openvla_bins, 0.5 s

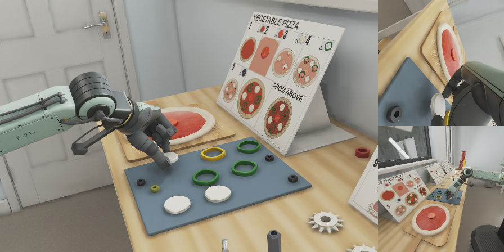R -42 71 889, 65 68 33, -6 -39 92, 24, tips 23 26 129, 22 85 131, 8 53 80, -13 51 71. Base. Camera 1299, -12 -91 -39

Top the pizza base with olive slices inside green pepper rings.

112 84 177 130 147 134 19 128 128 128 128 128 128 128 128 128 128 128 128 128 128 128
